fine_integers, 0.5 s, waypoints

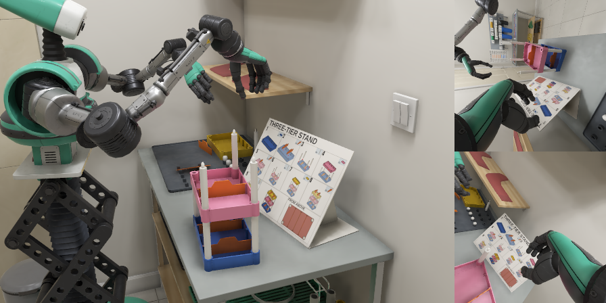R 552 -246 443, 12 11 -99, 75 64 16, 29, tips 15 25 124, 21 69 125, 4 69 125, -12 70 122, -28 72 109. L 484 108 353, 66 -3 -75, 16 98 10, 31, tips 15 -24 124, 24 -70 125, 6 -70 125, -10 -40 66, -22 -39 60. Base. Camera 332 -1375 694, 13 93 -34, 99 -15 -4
55222,-24597,44258,12846,27866,2259,2943,1510,2482,12448,2093,6905,12512,410,6945,12489,-1241,7008,12169,-2751,7211,10938,48381,10794,35292,2393,24069,497,3108,1478,-2396,12418,2373,-6971,12532,613,-7038,12487,-981,-3995,6620,-2150,-3908,5951,0,0,0

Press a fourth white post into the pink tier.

55202,-24585,44267,12847,27864,2251,2977,1514,2490,12449,2091,6904,12552,407,6897,12539,-1244,7003,12172,-2744,7197,10937,54178,24794,22767,-650,21911,1238,3182,1513,-2436,12420,2371,-7005,12530,612,-7073,12485,-983,-3992,6569,-2086,-3914,5921,3,28,4
